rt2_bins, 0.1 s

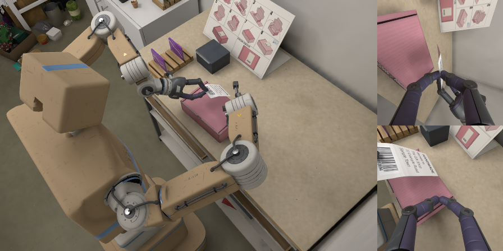R 535 -114 986, 33 47 -82, 82 -57 0, 0, tips 0 -9 145, 0 5 146. L 477 -6 1037, 78 -36 -52, 52 -10 85, 0, tips 0 7 145, 0 -4 146. Base. Camera 38 -597 1968, 27 47 -84, 77 -63 -11

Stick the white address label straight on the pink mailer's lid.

0 128 129 128 128 128 126 255 128 128 128 128 128 128 128 128 128 128 128 128 255 128 128 128 128 128 128 128 123 130
